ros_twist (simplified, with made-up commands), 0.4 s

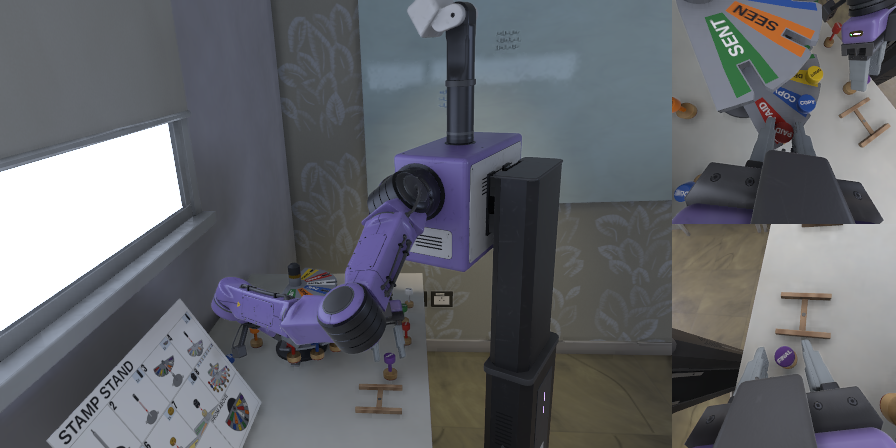R 126 218 60, -47 46 -75, 71 71 -1, 49. L 316 343 109, -11 -64 -76, -99 16 0, 26. Base. Camera -434 1085 730, 59 -74 -31, -79 -60 -7

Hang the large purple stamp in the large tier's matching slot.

right_twist: {linear: {x: 0.000, y: 0.001, z: 0.000}, angular: {x: 0.01, y: 0.00, z: 0.00}}
right_gripper: {position: 0.000}
left_twist: {linear: {x: 0.002, y: -0.001, z: -0.005}, angular: {x: 0.00, y: 0.00, z: 0.00}}
left_gripper: {position: 0.017}
cmd_vel: {linear: {x: 0.000, y: 0.000}, angular: {z: 0.000}}
